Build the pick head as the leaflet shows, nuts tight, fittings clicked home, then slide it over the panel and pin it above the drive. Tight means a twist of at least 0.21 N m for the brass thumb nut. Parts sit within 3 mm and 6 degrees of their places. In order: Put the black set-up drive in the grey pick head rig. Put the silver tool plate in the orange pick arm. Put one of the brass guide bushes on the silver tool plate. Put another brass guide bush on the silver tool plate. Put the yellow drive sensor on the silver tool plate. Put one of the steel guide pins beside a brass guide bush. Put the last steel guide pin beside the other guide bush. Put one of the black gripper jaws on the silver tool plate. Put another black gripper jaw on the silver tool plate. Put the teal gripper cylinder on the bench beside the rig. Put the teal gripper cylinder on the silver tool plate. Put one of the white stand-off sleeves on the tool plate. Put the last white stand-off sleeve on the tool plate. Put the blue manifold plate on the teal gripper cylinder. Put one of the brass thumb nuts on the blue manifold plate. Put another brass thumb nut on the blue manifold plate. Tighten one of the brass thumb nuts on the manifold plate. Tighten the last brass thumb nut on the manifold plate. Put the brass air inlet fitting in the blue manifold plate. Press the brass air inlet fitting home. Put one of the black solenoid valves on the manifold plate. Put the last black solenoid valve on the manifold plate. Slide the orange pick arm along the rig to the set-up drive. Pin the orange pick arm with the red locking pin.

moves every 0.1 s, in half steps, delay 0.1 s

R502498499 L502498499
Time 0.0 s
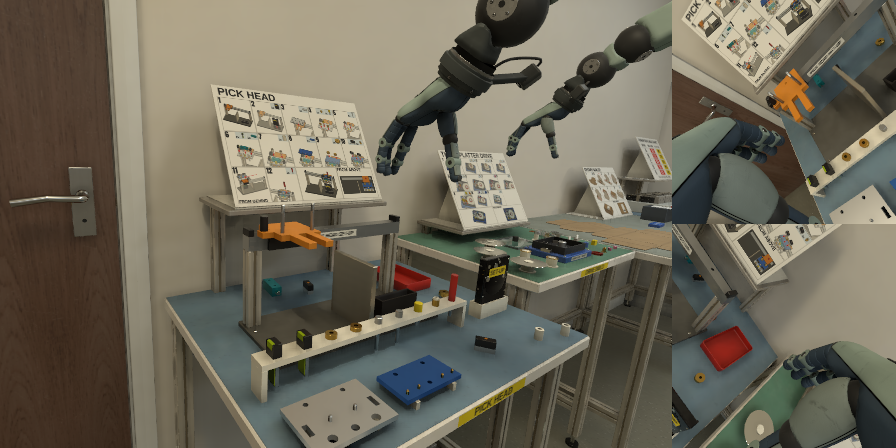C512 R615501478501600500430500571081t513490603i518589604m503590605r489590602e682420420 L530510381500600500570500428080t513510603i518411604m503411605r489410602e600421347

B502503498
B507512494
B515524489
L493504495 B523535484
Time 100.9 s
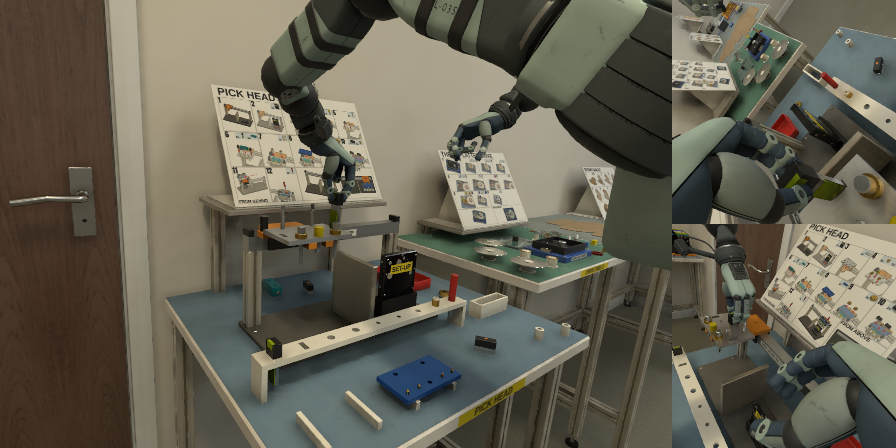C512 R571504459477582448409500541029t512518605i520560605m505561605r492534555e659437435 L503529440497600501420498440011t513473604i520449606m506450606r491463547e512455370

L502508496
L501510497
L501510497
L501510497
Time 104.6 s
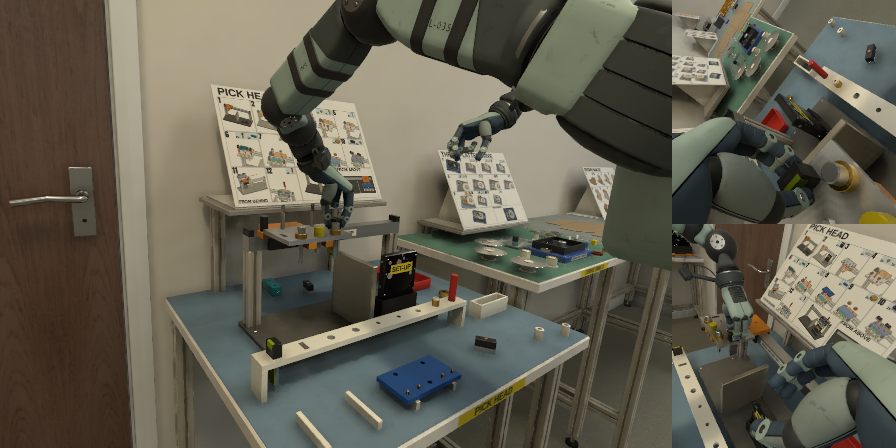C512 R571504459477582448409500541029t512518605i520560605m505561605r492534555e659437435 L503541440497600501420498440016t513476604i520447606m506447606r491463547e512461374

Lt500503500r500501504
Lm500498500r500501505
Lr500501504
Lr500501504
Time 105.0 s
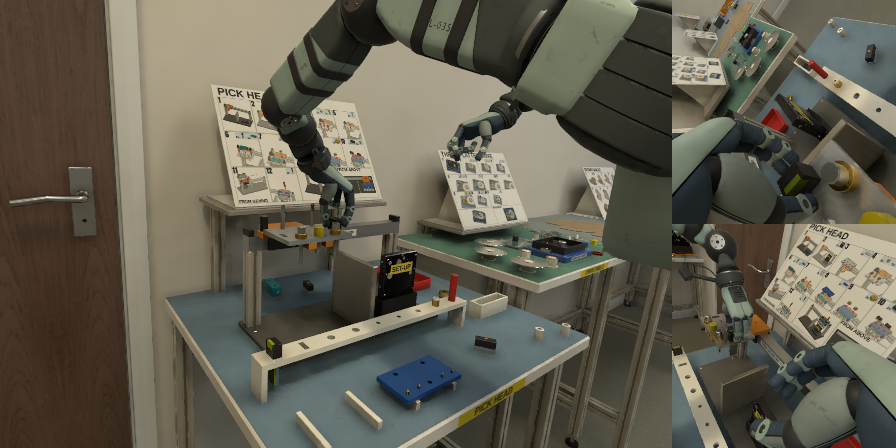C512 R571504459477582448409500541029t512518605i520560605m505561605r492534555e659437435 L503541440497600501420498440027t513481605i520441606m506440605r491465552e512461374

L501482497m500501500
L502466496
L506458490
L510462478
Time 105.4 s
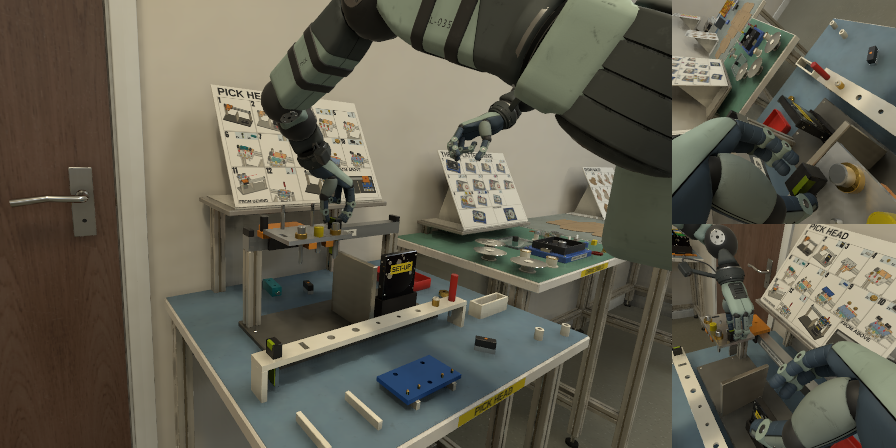C512 R571504459477582448409500541029t512518605i520560605m505561605r492534555e659437435 L503538440497600501420498440027t513481605i520441606m506441606r491466555e512459373

L513482455499502498500
L519508433
L514534418
L507548413499502498500
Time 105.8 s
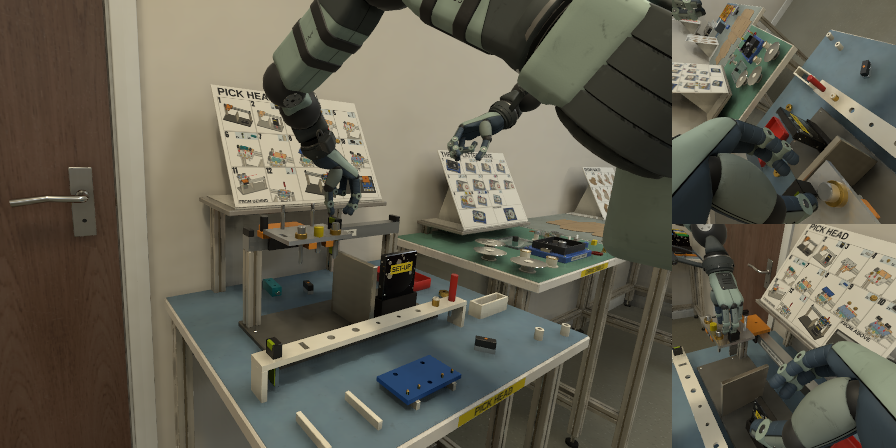C512 R571504459477582448409500541029t512518605i520560605m505561605r492534555e659437435 L506535430497600501420498441027t513481605i520441606m506441606r491466555e516449369

L492558414
L477564421499502498500
L461568430
L453570435499502498500
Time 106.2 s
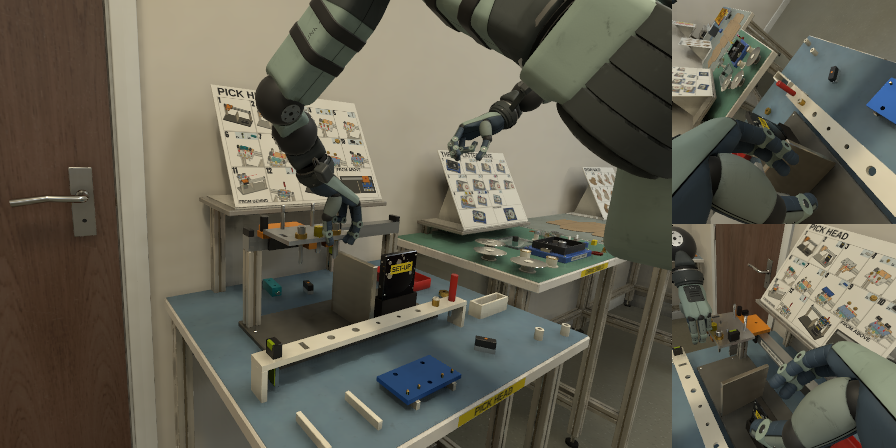C512 R571504459477582448409500541029t512518605i520560605m505561605r492534555e659437435 L505546415498600501419499441027t513481605i520441606m506441606r491466555e514450368

L446568439
L442566441
L442564444499500498500
L444562447
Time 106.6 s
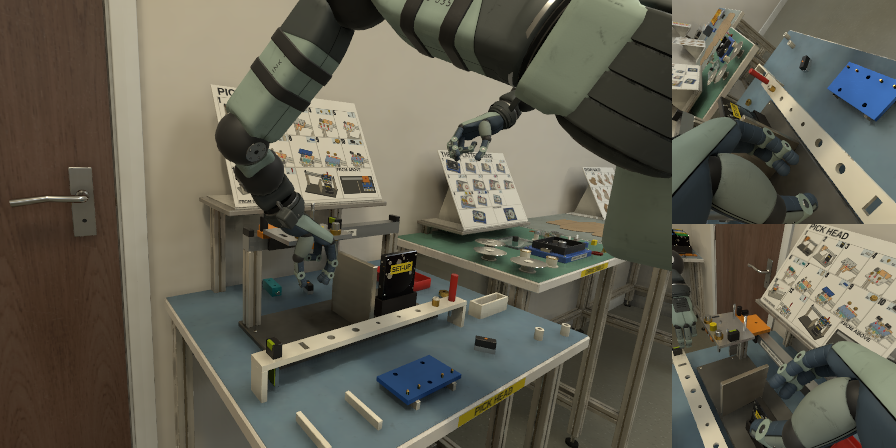C512 R571504459477582448409500541029t512518605i520560605m505561605r492534555e659437435 L492562401499600500419500442027t513481605i520441606m506441606r491466555e501464363

L452556454
L462546462
L476534475500502500500
L488522484
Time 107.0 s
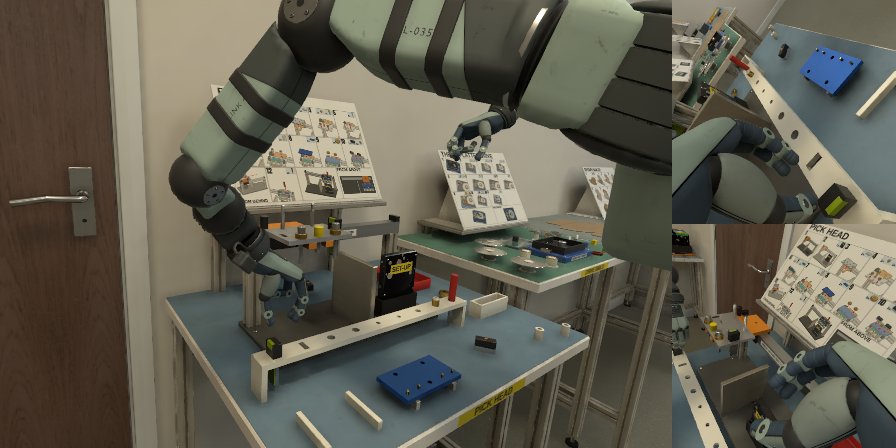C512 R571504458477582448409500541029t512518605i520560605m505561605r492534555e659437435 L483572393500600500419500442027t513481605i520441606m506441606r491466555e495473359

L496512493
hold
hold
hold
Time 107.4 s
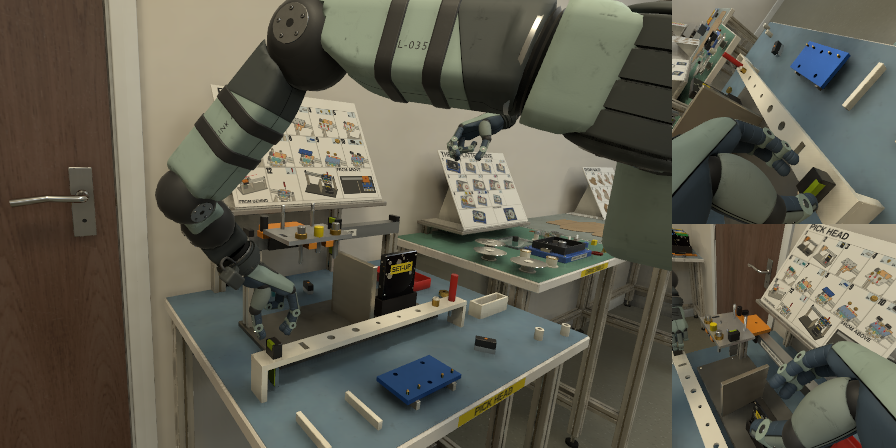C512 R571504459477582448409500541029t512518605i520560605m505561605r492534555e659437435 L481576391501600500418500443027t513481605i520441606m506441606r491466555e493477358

L503514498502498499500
L503530498503498501500
L501534497
L502526499501498502500
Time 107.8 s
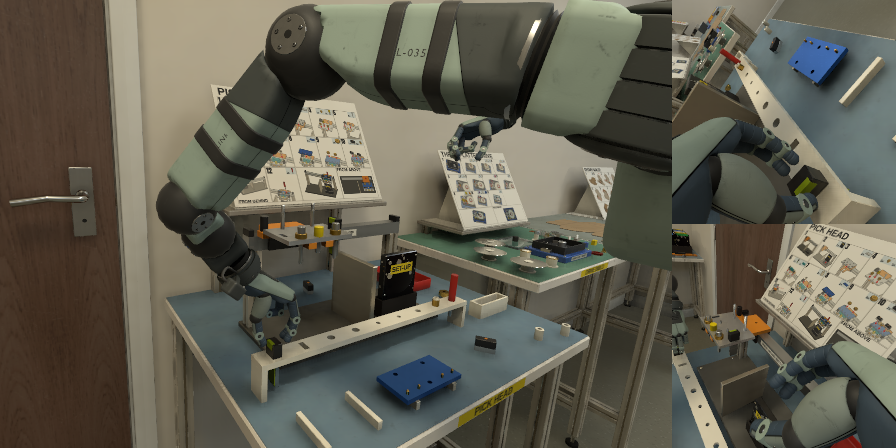C512 R571504458477582448409500541029t512518605i520560605m505561605r492534555e659437435 L481580391500600501419501442027t513481605i520441606m506441606r491466555e493481358

L502514499
hold
hold
hold
Lt500496500i500504500m500504500
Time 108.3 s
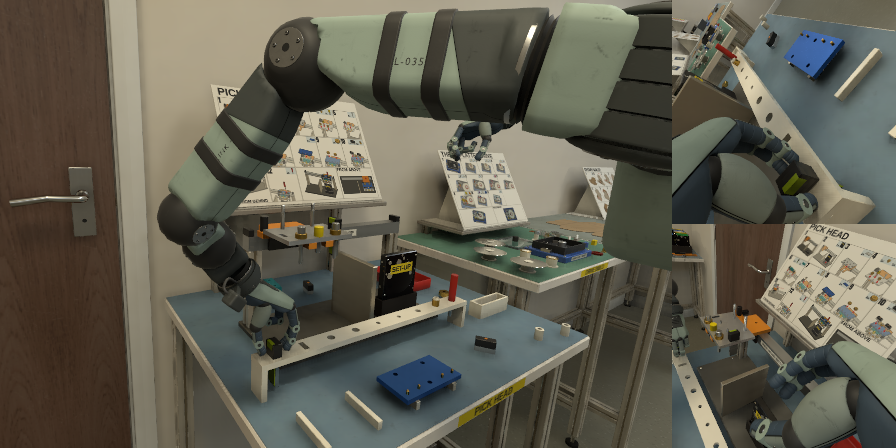C512 R571504458477582448409500541029t512518605i520560605m505561605r492534555e659437435 L481582391500600501419501441027t513481605i520441606m506441606r491466555e493483358

Lt500495500i500506500m500506500
Li500506500m500506500
Lt499496500i500506500m500506500
Lt499496500i500505500
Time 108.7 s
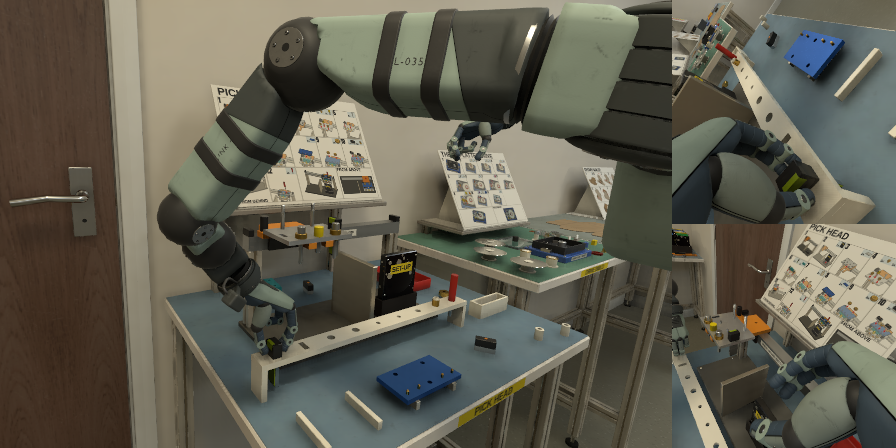C512 R571504459477582448409500541029t512518605i520560605m505561605r492534555e659437435 L481582391500600501419501441016t513476605i520447606m506447606r491466555e493483358

Lt500496500
Lt500498499i499502499m499503499
Lt501492497i499505498m499505497r500500499
Lt501487495i499507497m499507496r500500498
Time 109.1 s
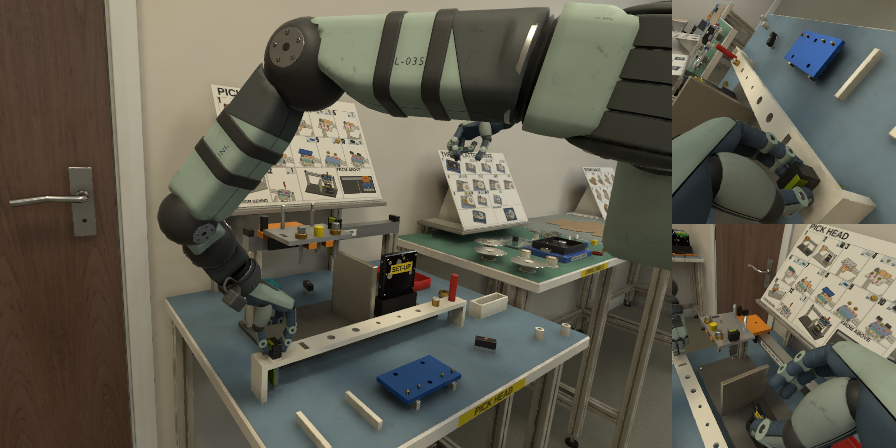C512 R571504459477582448409500541029t512518605i520560605m505561605r492534555e659437435 L481582391500600501419501441013t513475605i520449606m505449606r491466555e493483358

Lt501486496m500507497
L502488499i499507498m500507497r500500498
L503468498r500500498
L503442498r500500498
